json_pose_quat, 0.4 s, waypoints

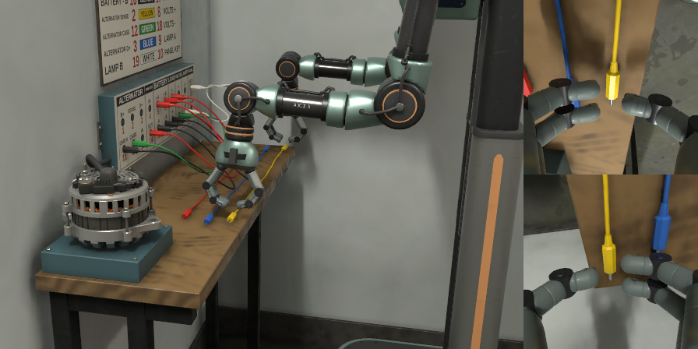R 429 -327 26, 6 -15 -99, 100 -5 7, 18, tips 0 -19 130, 12 17 131, -12 17 131. L 438 271 27, 7 15 -99, -100 1 -7, 18, tips 0 18 129, 12 -17 130, -12 -17 130. Base. Camera 113 1509 501, 20 -93 -30, -98 -21 1
{"right": {"position": [0.429, -0.327, 0.026], "rotation": [0.076, 0.723, 0.686, -0.032], "gripper": 0.018, "thumb": [0.000, -0.019, 0.130], "index": [0.012, 0.017, 0.131], "middle": [-0.012, 0.017, 0.131]}, "left": {"position": [0.438, 0.271, 0.027], "rotation": [0.077, -0.702, 0.708, 0.029], "gripper": 0.018, "thumb": [0.000, 0.018, 0.129], "index": [0.012, -0.017, 0.130], "middle": [-0.012, -0.017, 0.130]}, "base": [0.000, 0.000, 0.000]}

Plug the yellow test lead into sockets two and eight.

{"right": {"position": [0.430, -0.324, -0.002], "rotation": [0.077, 0.727, 0.681, -0.034], "gripper": 0.017, "thumb": [0.000, -0.018, 0.129], "index": [0.012, 0.016, 0.130]}, "left": {"position": [0.438, 0.269, -0.002], "rotation": [0.078, -0.699, 0.710, 0.025], "gripper": 0.017, "index": [0.012, -0.016, 0.130], "middle": [-0.012, -0.016, 0.130]}}
